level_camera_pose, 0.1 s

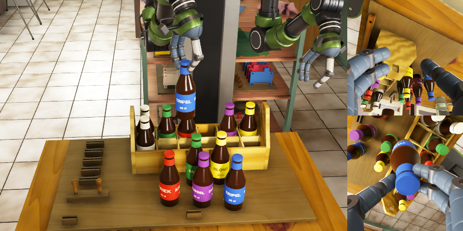R 34 470 1063, -1 100 1, -60 -1 80, 17, tips 0 -17 144, 12 18 146, -12 17 146. L 421 575 1190, -31 94 -14, 41 0 -91, 39, tips 0 29 145, 12 -27 146, -12 -27 146. Base. Camera 1599, 0 51 86, 100 0 0
R509617516499600501440499580017t500500500i500500500m500500500 L605644547469594486541500409039t500500500i500500500m500500500 B500500500

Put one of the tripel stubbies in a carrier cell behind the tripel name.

R518619529499600502435498576002t500518491i500484494m500483493 L605644547469594486541500409038
